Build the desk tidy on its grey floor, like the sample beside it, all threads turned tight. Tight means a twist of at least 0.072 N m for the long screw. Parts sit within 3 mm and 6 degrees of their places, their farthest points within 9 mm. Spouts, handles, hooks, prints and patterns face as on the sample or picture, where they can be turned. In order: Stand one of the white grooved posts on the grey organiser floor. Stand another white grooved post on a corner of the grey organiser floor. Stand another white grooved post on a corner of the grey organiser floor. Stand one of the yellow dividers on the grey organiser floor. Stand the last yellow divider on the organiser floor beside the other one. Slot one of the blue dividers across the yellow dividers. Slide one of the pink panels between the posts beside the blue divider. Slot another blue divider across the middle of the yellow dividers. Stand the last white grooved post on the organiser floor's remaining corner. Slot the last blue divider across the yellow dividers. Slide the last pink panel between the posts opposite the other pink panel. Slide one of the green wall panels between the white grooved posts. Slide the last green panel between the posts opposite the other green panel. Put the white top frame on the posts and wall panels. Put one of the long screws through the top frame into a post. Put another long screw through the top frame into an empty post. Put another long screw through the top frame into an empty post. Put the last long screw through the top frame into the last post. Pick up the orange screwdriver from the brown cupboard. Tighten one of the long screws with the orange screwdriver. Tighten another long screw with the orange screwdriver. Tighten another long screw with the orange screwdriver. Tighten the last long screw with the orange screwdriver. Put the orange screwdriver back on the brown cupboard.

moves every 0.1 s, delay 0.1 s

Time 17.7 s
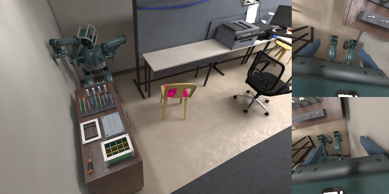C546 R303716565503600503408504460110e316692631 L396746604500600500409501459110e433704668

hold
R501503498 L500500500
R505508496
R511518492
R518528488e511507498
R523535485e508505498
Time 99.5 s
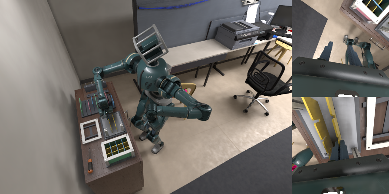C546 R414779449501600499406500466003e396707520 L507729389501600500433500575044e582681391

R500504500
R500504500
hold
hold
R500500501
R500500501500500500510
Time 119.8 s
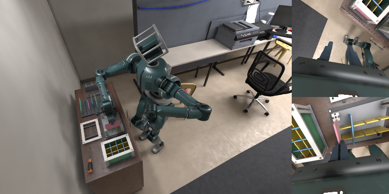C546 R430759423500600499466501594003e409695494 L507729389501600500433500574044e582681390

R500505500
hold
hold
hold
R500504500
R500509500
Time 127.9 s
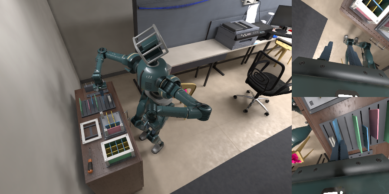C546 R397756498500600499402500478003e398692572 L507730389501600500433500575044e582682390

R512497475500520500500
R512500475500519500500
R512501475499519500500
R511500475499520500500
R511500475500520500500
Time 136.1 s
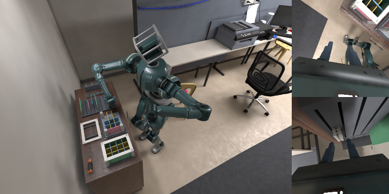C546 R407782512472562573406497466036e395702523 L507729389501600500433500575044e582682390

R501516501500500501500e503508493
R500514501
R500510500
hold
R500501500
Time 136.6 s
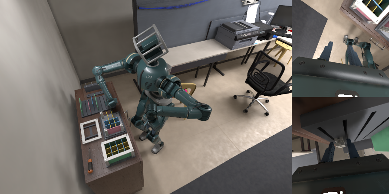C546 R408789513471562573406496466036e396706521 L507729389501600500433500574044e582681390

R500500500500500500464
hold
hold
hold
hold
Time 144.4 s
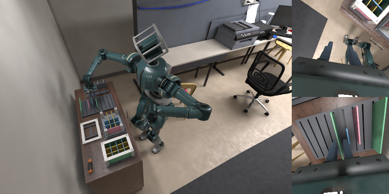C546 R372768504502600493406500466018e399696575 L507729389501600500433500574044e582681390

R482515508505500503500
R493512502
hold
hold
R500500500
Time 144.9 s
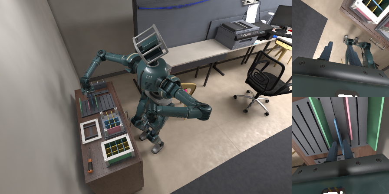C546 R365774507499600500406499466018e397696570 L507729389501600500433500575044e582681391

hold
R501502500
R501506500
R501512500
R500518500
R500519500
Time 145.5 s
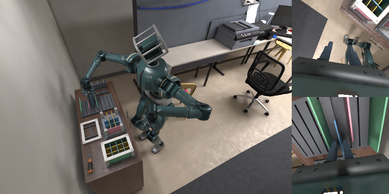C546 R365777507499600500406499466018e397697570 L507729389501600500433500574044e582681391

R500514500
R501508500
R500503500
R500501500
hold
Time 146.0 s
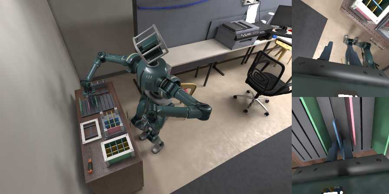C546 R365783507499600500406499466018e396699569 L507729389501600500433500574044e582681391

R500500500500500500482
hold
hold
hold
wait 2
R500496500
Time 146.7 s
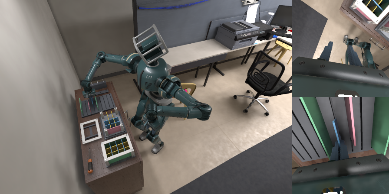C546 R365783507499600500406499466003e396699569 L507729389501600500433500574044e582681391

R500488500
R500475500
R500461500
R501454499500501500500e503486507
R503455498500502500500e502486504
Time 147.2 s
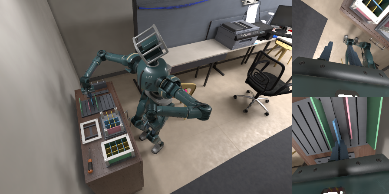C546 R365770507499600499406499466003e397696571 L507729389501600500433500574044e582681391

R507463493500506500500e501489501
R514475487500512499500e499492496
R519486482500516500500
R522494480500518500500
R523497479500519500500
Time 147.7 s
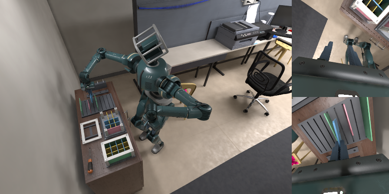C546 R372755501499600499401499485003e397691571 L507730389501600500433500574044e582681391

R523499479500520499500
R523500479500520499500
R523500479500519500500
R523500479500519500500e496495482
R523500479500520500500e496495480
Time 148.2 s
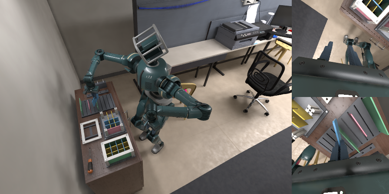C546 R384755489499600499402499521003e395690563 L507729389501600500433500574044e582681391

R523500479500520500500e497495480 Le500503499
R523500479499520500500
R523500479499520500500
R522499479500519500500
R523500479500519499500
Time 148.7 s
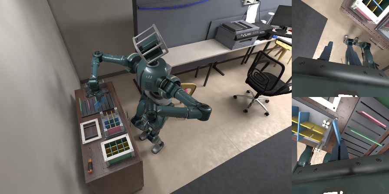C546 R396755477499600499416500555003e393688552 L507729389501600500433500574044e582681390

R523500479500520499500
R523500479500520500500
R522500479499519500500e502495475
R523501479499519500500
R523501479500520500500
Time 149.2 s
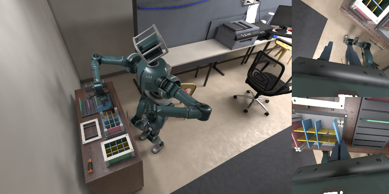C546 R408755465500600499441501581003e393686538 L507730389501600500433500575044e582681390

R521504481500519500500
R518508483500516500500
R513512488500511500500
R506514494
R501512499499501500500
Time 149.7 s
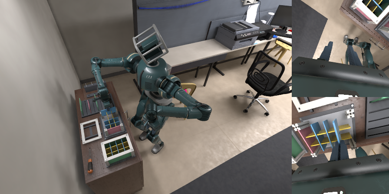C546 R417759456500600499465500594003e395687525 L507729389501600500433500575044e582681390

R500506501
hold
R500500500
hold
R499502500
R500506500
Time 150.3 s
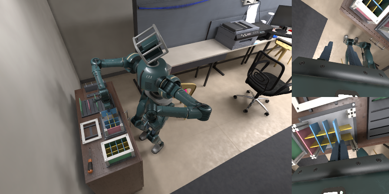C546 R417761456500600499465501594003e395689525 L507729389501600500433500575044e582681390

R500512500
R500518500e501506495
R500523500e500508497
R500525499e500510497
R500525500
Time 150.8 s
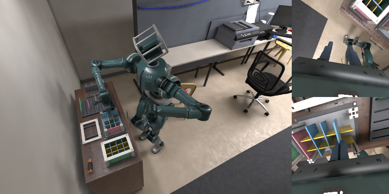C546 R417769456499600499465501594003e395692524 L507729389501600500433500574044e582681390

R500523500
R500519500
R500512500
R500507500
hold
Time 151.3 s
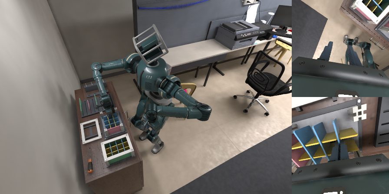C546 R417780456499600499465501594003e395698522 L507729389501600500433500574044e582682390

R500502500500501500500
hold
hold
R500500500
hold
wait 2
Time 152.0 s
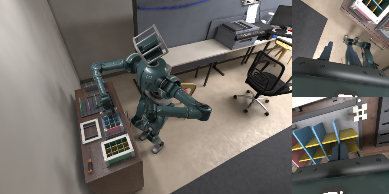C546 R417780456499600499466501594003e395698522 L507729389501600500433500575044e582682390

R500500500500500500511
hold
hold
hold
R500498500
R500491500
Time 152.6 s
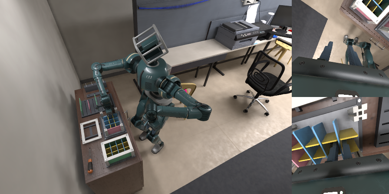C546 R417780456499600499466501594014e395698522 L507729389501600500433500575044e582682390

R500483500
R498474501500499500500
R495472503500496500500
R489479507500490500500
R483488510500486500504
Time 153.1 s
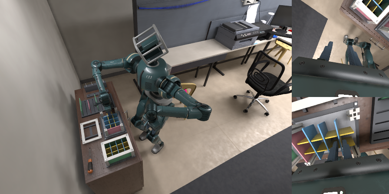C546 R416770456499600499464501593014e394693524 L507729389501600500433500575044e582682390

R479494513500483500500
R477497514500481500500e497496519
R476499514501480500500
R475500513501481500500
R476500513500481500500
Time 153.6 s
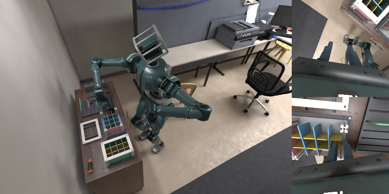C546 R405766463500600499436501577018e393691534 L507729389501600500433500575044e582682391

R476500514500481500500
R476500514500480500500
R476500514500480500500
R476500514500481500500
R476500514500481500500e500499512
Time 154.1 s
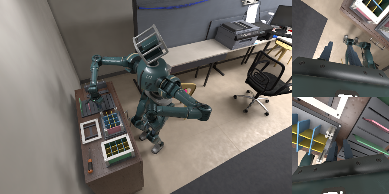C546 R392766471500600499413501549018e392692544 L507729389501600500433500574044e582682391

R476500513500481500500e501497512
R476501514500480501500
R476500514500480501500
R476498513500481500500
R477500514501481500500
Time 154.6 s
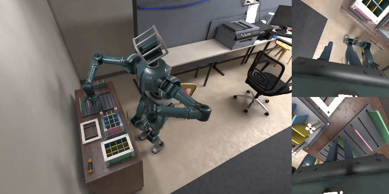C546 R379766479499600499401500516018e393693551 L507729389501600500433500575044e582682391

R476501514500481500500
R476501513500480500500
R477503513500481501500
R479505512500483501500e500500503
R483508510500486500500
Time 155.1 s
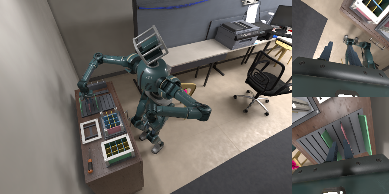C546 R368767487500600499401500483018e393694555 L507729389501600500433500575044e582682391

R489511506500491500500
R495512504500496500500
R498506501500498501500
hold
hold
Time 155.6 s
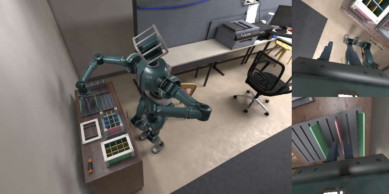C546 R362771491499600499406499466018e393696555 L507730389501600500433500574044e582682390

hold
R500504500
R500509500500501499500
R500516500
R500519499
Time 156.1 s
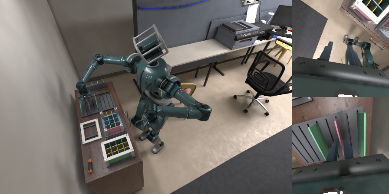C546 R362774491500600500406500466018e393696555 L507729389501600500433500575044e582682390

R500517500
R500512500
hold
hold
hold
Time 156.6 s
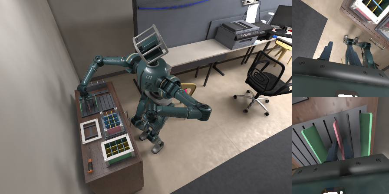C546 R362781491500600500406500466018e393700553 L507729389501600500433500575044e582682390

R500500500500500500482
hold
hold
hold
R500496500
R500489500
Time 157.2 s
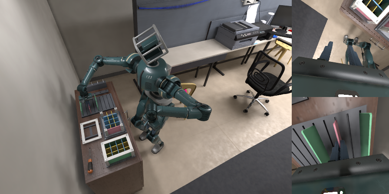C546 R361781491500600500406500466003e393700553 L507729389501600500433500575044e582682390

R500475500
R500461500e501483506
R501453500500501500500e502479508
R503452499500502500500
R507461498500506500500
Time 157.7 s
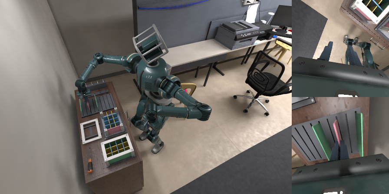C546 R362768491500600499406499466003e393693556 L507729389501600500433500575044e582681390

R513472495501512500500
R519483492501516500500
R521490490500518500500
R522494491500519500500
R522496491500520499500
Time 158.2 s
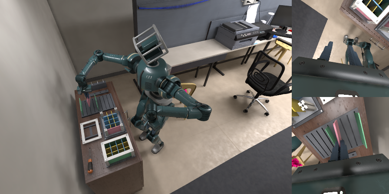C546 R369751487499600499401499489003e394688557 L507729389501600500433500574044e582682390

R522498491500519499500e500495496
R522500491500519500500e500494495
R522500491500520500500
R522500491500520500500
R522500491500520500500
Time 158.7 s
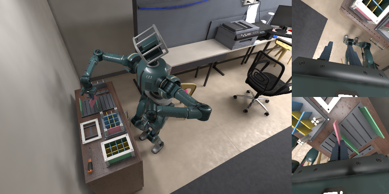C546 R381750482500600499403500525003e394686555 L507729389501600500433500575044e582682390

R522500491499519500500
R522500491499519499500
R522500491500519499500
R523500490500520500500
R522500491500520500500e500495489
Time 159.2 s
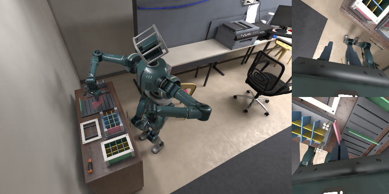C546 R393750476500600498418501558003e393685551 L507729389501600500433500575044e582682390

R522500491500520500500e501492487
R522500491500519500500e501493486
R522500491500519500500e500498487
R522501491500520499500e500499487
R520505492500518499500e501499485
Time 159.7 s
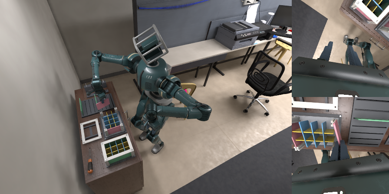C546 R405750471500600498444501583003e393683544 L507729389501600500433500574044e582681390

R517508493500515500500
R512511495500511500500
R506514498
R502512499499502500500
R500506500
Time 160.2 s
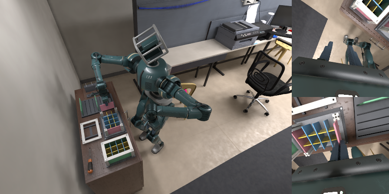C546 R413755467500600499465501594003e393684538 L507729389501600500433500575044e582682390

R500501500500500500500
hold
hold
R500501500
R500502499
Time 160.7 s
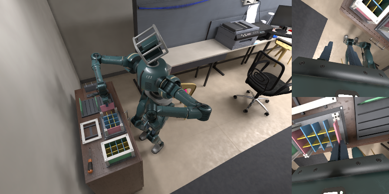C546 R413757467500600498466502594003e393685538 L507729389501600500433500575044e582682390

R500504499
R500505499
R500505500
R499505500
R499505500
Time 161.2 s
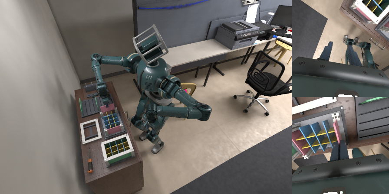C546 R413759467500600498466502594003e393686537 L507729389501600500433500575044e582682390

R500504500
R500503500
hold
hold
hold
R501505500
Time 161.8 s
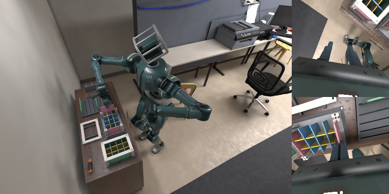C546 R412761467500600498466502594003e393687537 L507729389501600500433500575044e582682390

R501510500
R500516500
R499520500
R500522500
R500522500e501507492
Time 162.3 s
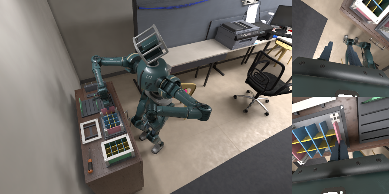C546 R412768467500600499466501594003e393690536 L507729389501600500433500575044e582682390

R500521500e501507492
R500518500
R500514500500500500500
R500509500
hold
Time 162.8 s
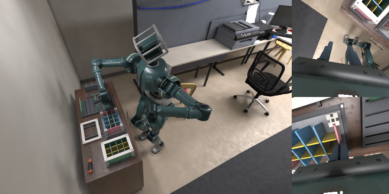C546 R412778467500600499466501594003e393694533 L507729389501600500433500575044e582682390

hold
hold
R500500500
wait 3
R500500500500500500511
hold
hold
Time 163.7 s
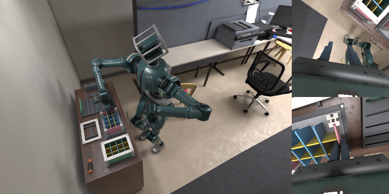C546 R412778467500600499466501594011e393694533 L507729389501600500433500574044e582682390

hold
R500498500
R500492500
R499484501
R497477501500498500500
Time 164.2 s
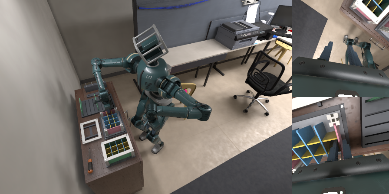C546 R412776467500600499466501594014e393694533 L507729389501600500433500575044e582682390

R491476503500495500504
R483482506500489500500
R475490509500485500500
R471496511500482500500
R469499512501481500500e500497515
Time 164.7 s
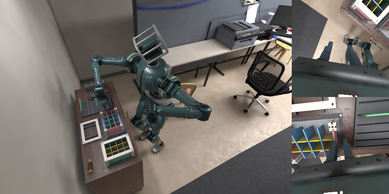C546 R404767470500600499449501586018e392690540 L507729389501600500433500575044e582682390

R469500512501481500500
R469500511500481500500
R470500511500481500500
R470500511500481501500
R470500511500481501500
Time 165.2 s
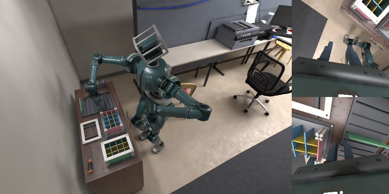C546 R387766477500600499423500563018e392690548 L507729389501600500433500575044e582682391

R469500511500481500500
R469500511500481500500
R469500511500481500500
R469500511500481500500e500501503
R470500511500480500500e500499501
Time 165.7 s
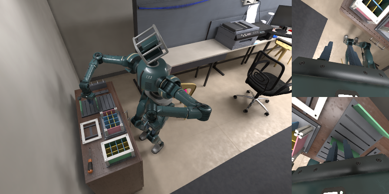C546 R371766484500600499405500533018e393692553 L507729389501600500433500575044e582682390

R470500511500481501500
R469500512500481501500
R469500512500481500500
R470501511500481500500
R470500510500480501500
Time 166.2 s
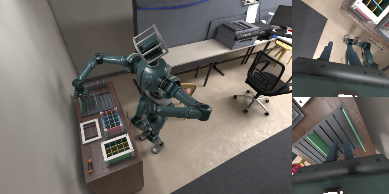C546 R355767491500600500400500498018e393693553 L507729389501600500433500575044e582681390

R470502510500481501500
R472505510500483500500
R478508509500486500500
R486512505500491500500
R494511502500496501500
